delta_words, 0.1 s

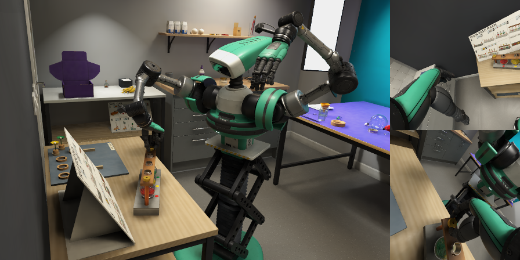R -162 510 1242, 0 100 0, 55 0 83, 17, tips 13 30 124, 23 63 125, 6 61 125, -10 43 56, -22 42 51. L 230 171 1003, 0 100 0, 64 0 77, 96, tips 15 12 123, 21 -106 124, 4 -106 125, -13 -107 122, -28 -104 102. Base. Camera 656, 2 32 95, 100 -5 0

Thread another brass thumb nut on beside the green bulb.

R left 2 away 2 cw 27 close 14t504512497i499494498m500496498r500500500l501500500 L left 1 away 1 tipaway 0 B500500500
